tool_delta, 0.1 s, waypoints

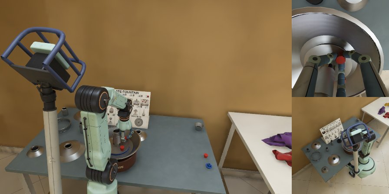R -105 775 891, 0 100 0, 78 0 -62, 19, tips 0 -17 146, 18 6 146, -12 11 146. Base. Camera 913, 2 47 88, 100 -4 0

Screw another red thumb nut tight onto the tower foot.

R501501500500500501487t500503499i495499498m503497498 B500500500
